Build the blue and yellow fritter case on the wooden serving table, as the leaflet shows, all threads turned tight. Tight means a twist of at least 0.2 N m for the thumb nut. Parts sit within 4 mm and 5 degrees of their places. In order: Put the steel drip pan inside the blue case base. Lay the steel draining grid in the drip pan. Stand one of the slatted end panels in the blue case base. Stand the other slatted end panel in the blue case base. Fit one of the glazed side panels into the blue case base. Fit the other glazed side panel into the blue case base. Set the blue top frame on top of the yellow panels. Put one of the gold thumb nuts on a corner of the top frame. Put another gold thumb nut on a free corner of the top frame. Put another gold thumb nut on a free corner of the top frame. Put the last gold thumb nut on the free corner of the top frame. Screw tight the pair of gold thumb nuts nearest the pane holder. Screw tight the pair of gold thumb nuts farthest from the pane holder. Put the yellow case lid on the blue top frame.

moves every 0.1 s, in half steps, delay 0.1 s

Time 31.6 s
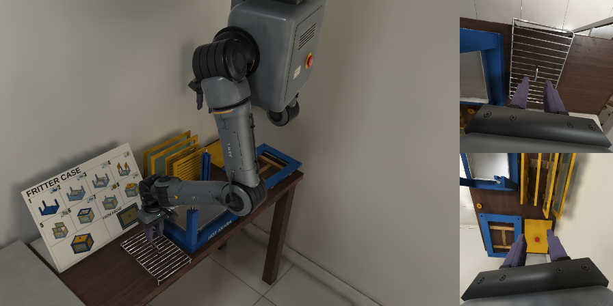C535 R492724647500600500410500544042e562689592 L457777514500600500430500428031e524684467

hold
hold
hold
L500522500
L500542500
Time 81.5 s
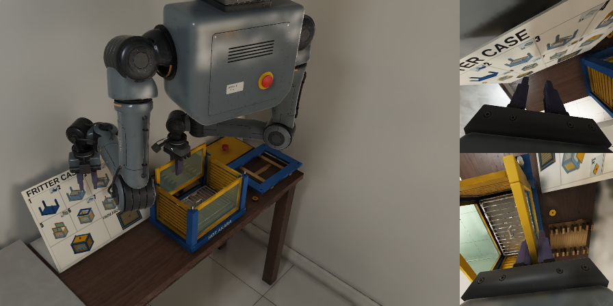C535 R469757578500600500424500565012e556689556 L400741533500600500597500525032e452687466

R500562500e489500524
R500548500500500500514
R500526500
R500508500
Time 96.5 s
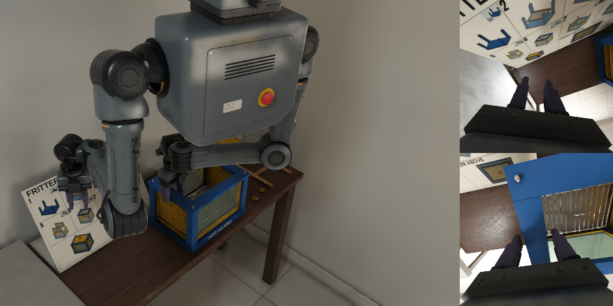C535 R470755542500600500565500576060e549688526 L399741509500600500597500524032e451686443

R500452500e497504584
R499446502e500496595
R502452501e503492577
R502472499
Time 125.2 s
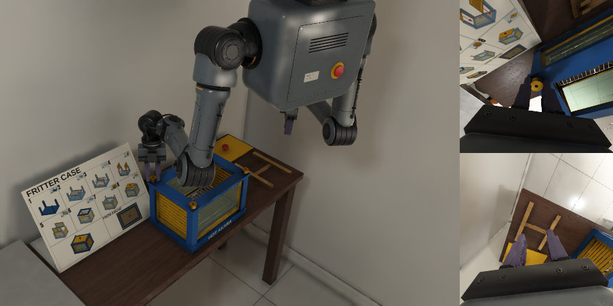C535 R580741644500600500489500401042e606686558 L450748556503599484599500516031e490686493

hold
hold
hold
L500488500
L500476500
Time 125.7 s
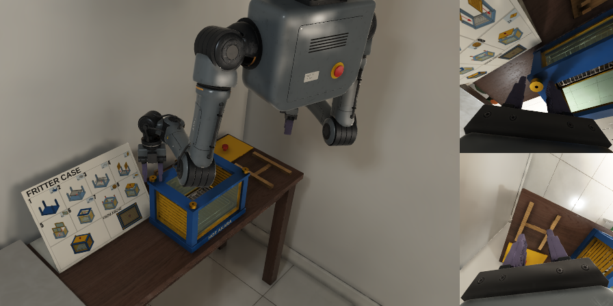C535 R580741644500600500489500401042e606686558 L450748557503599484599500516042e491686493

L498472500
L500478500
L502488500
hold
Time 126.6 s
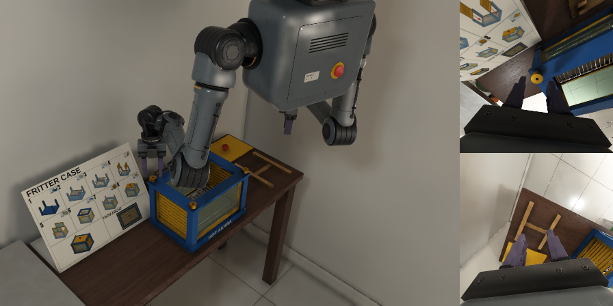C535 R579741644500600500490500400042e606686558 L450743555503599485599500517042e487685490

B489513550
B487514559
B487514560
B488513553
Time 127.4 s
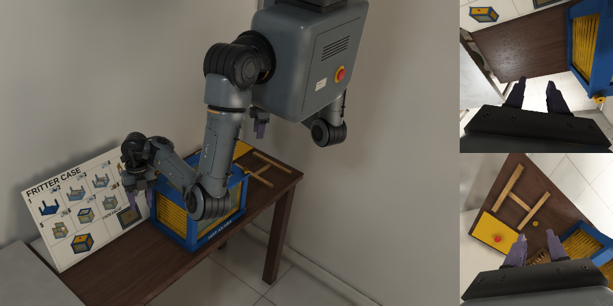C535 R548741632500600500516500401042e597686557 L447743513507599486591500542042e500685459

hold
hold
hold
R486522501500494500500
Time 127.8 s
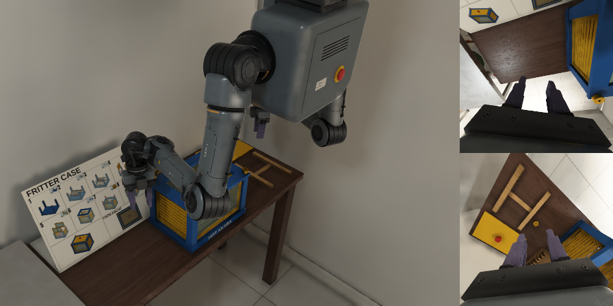C535 R549741633500600500516500401042e597686557 L447743514507599486591500542042e500685460

R470546504500484500500
R460570505500468500500
R456588505500456500500
R463600504500450500500
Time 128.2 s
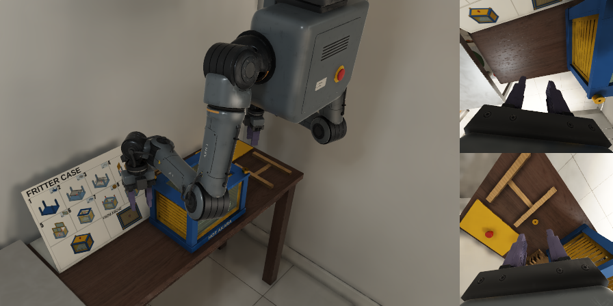C535 R542754633500600500534500406042e598687564 L447743514507599486591500542042e500685460

R470604504502448501500
R478604501501450503500
R488600500499454502500
R493580500500466500500
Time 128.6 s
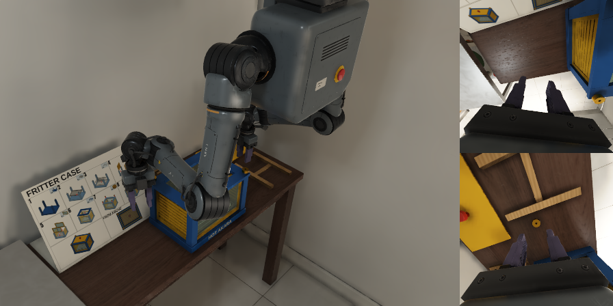C535 R536777634500600500566500425042e601688581 L447743514507599486591500542042e500685459

R497558501500480500500
R500530500
hold
hold
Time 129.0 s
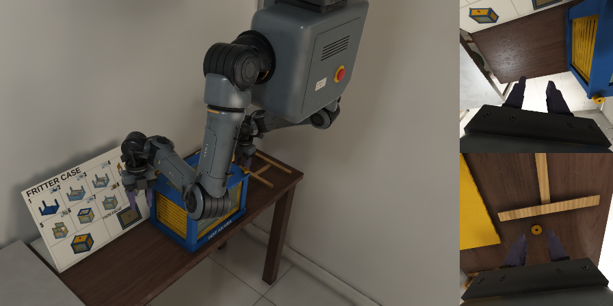C535 R536787634500600500576499435042e598687590 L447743514507599486591500542042e500685459

hold
hold
R498528499
R499552497
R501552498502498501500
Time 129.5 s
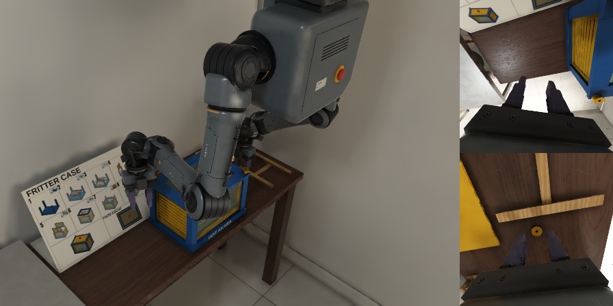C535 R535791634500600500575500434042e597687591 L447743514507599486591500542042e500685459

R500542500502498501475
R502526501500500500500
R500512500
R500504500
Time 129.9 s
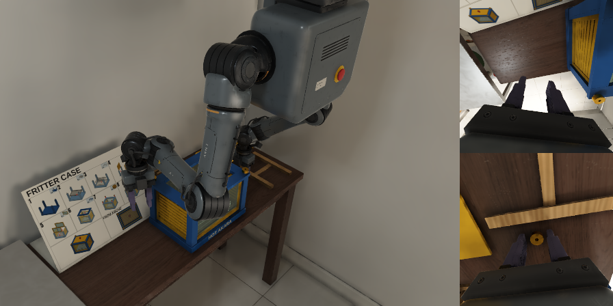C535 R535799634500600500576500435040e593687595 L447743514507599486591500542042e500685459

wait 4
R500500500500500500490
hold
hold
R500474500e516502484
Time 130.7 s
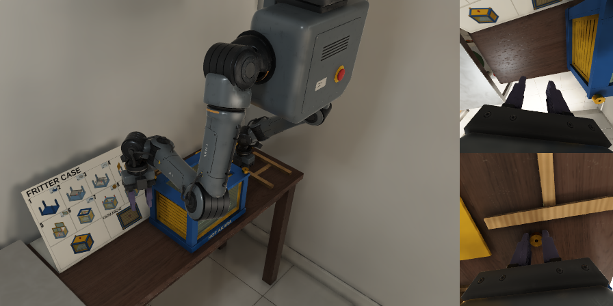C535 R535800634500600500576500435025e592687595 L447743514507599486591500542042e500685459

R498444499e532504472
R496418495
R491398492
R480388486
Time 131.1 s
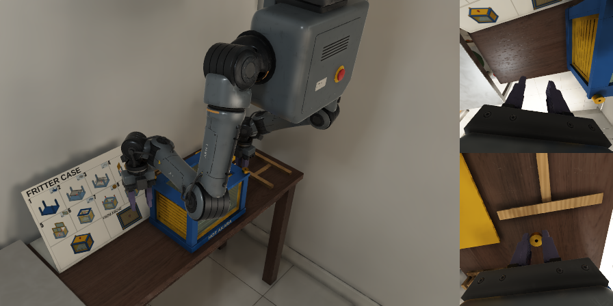C535 R534785633500600500576501435025e598687590 L447743514507599486591500542042e500685459

R466386478
R449390468
R435400461
R421414453
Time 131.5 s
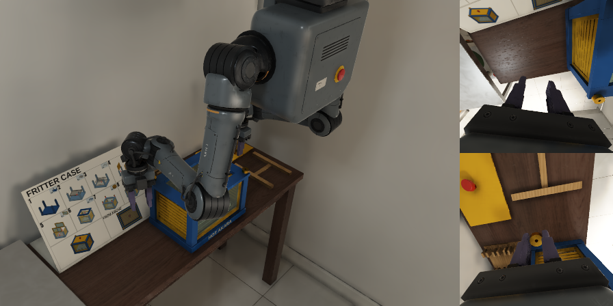C535 R526761628500600500576501435025e598688579 L447743514507599486591500542042e500685459

R411424447
R406438444
R408450443
R423464454
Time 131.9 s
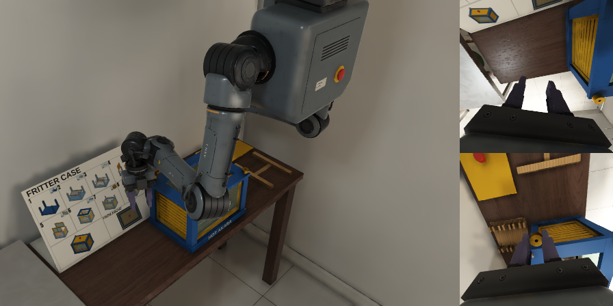C535 R506745616500600500576500435025e587689576 L447743514507599486591500542042e499685459

R442476464500500500500
R471490481
R491496495
R500500500
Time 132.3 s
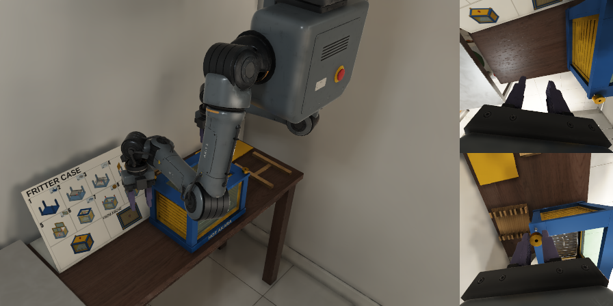C535 R496741610500600501576500435025e578688577 L447743514507599486591500542042e500685459

hold
hold
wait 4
R502516501501500498500
R501530503
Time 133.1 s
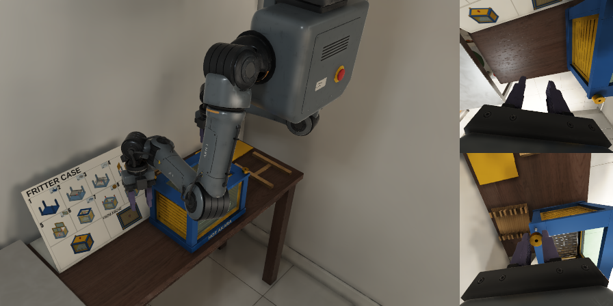C535 R496741610500600500576500435025e578688577 L447743514507599486591500542042e500685459

R501532503
R499526502
R500520500
R500516500
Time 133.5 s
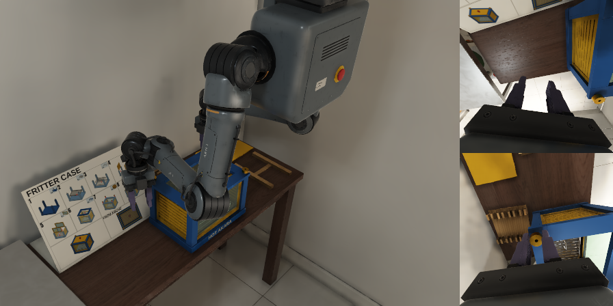C535 R496747610501600501576500435025e579688580 L447743514507599486591500542042e500685459

R500510500
hold
hold
R500506500500500500517
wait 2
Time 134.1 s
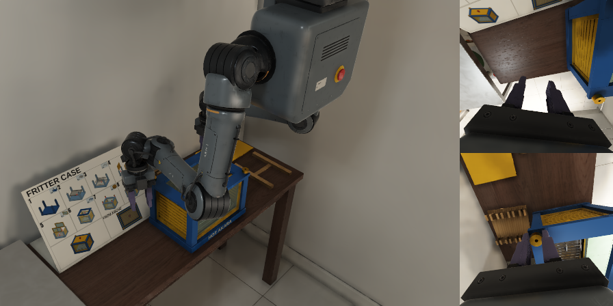C535 R496749610501600501576500435025e579688581 L447743514507599486591500542042e500685460

hold
hold
hold
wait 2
R500478500500496500500 L502498533502496501500
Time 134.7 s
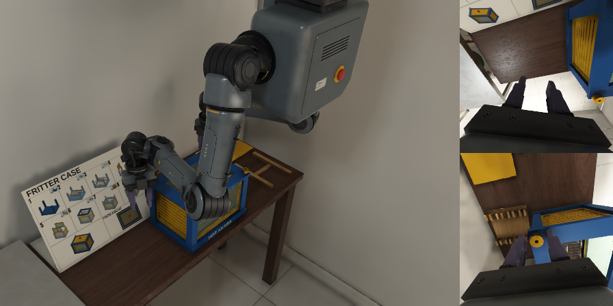C535 R496749610501600501576500435042e579688581 L447743514507599486591500542042e500685459

R500458500500488500500 L504496569504490505500
R499464502500464500500 L506494598508482507500
R501478498498438499500 L510494616511476509500
R500486500498428499500 L509496625514474508500
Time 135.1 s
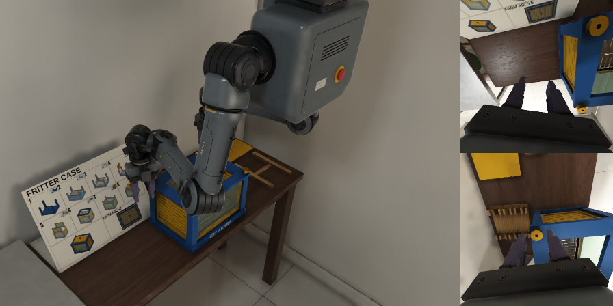C535 R496743610501600501584500446042e578688579 L448742527505599489587501549042e496686466

R499488502500426500500 L508500622512474507500
R500488500500426500500 L507506596509480505500
R499488497498426499500 L505510567507488504500
R499498497498426499500 L503508532
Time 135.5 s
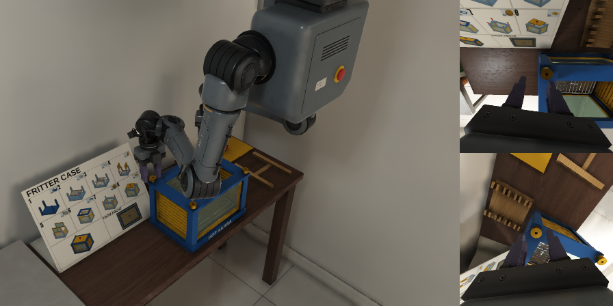C535 R496740610500600501600500500042e574687576 L450742553501600498577501564042e495688484

R498508499500426500500 L501502510
R498512499500428500500
R500512500499432502500
R500510500499444502500
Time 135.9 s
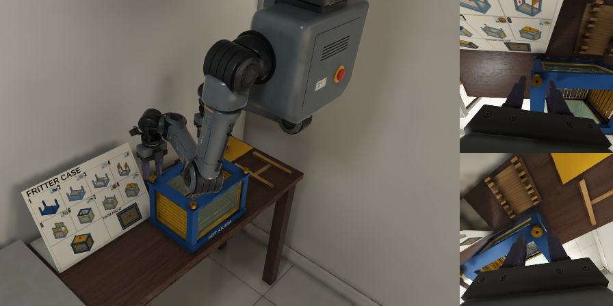C535 R496741610500600501584499554042e571687576 L450743557500600500575500566042e496688488

R501510498500460500500
R500506500500480500500
hold
hold
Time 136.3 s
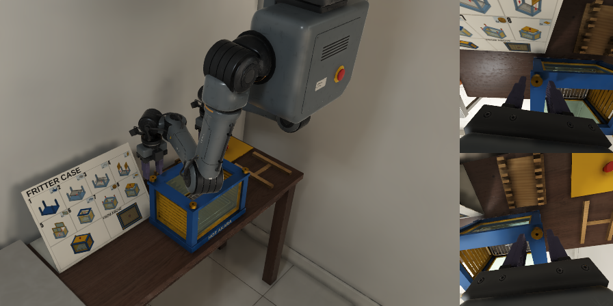C535 R496743610500600500563500578042e570687578 L450743557500600500575500566042e496688488

hold
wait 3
R501512503 L499512502
R500524504 L499524502
R501526505 L501528503
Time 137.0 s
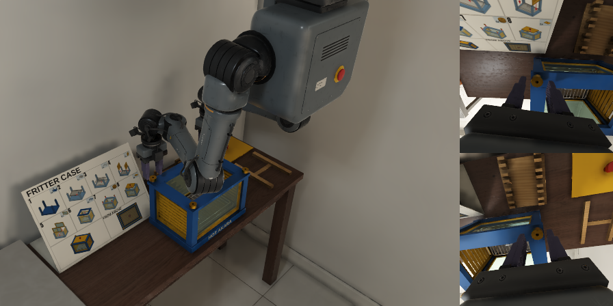C535 R496744610499600500563500578042e571687580 L450744557500600500575500566042e497688489

R500524500498500499477 L500524500500500500476
R498516499 L498514499
R500508500 L498508499
hold
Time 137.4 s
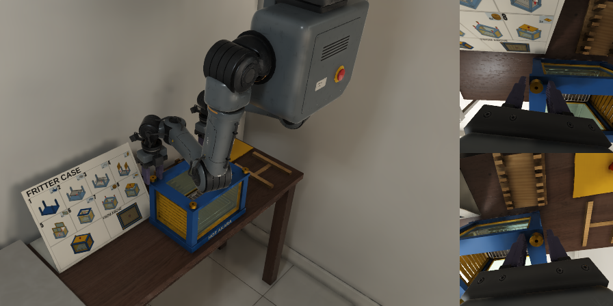C535 R496749610500600500563500578042e572687586 L450749557500600500575500566042e502688493

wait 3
R500500500500500500491
L498498499500500500493
L498498499500500500504
hold
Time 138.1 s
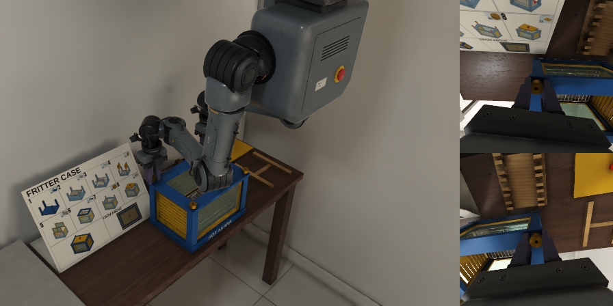C535 R496749610500600500563500578025e573687586 L450750557500600500576500566023e502688493

hold
R500500500500526500500 L498498499500526500500
R500500500500556500500 L498498499500556500500
R500500500500582500500 L498498499502582501500
R500500500500600500500 L498498499502600501500
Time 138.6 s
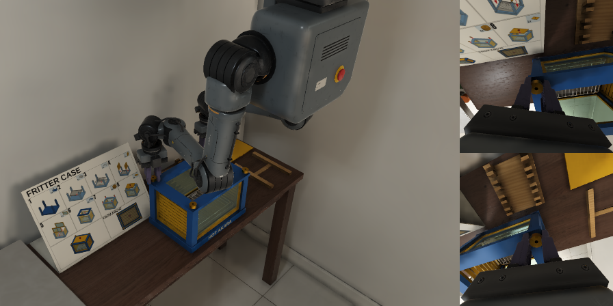C535 R496749610500600500583500556025e574687585 L450750557500600500591500541023e503688492

R500500500500606500500 L498498499500606500500
R500500500500606500500 L498498499500608500500
R498500499500606500500 L498498499500610500500
R498500499500606500500 L498498499500610500500
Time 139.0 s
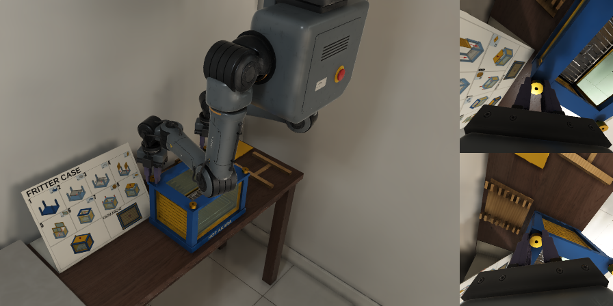C535 R496749610500600500598500478025e578688582 L450750557500600500593500462023e505689488

R498500499500606500500 L498498499500608500500
R498500499500608500500 L498498499500608500500
R498500499500608500500 L498498499500608500500
R498500499500606500500 L498498499500608500500
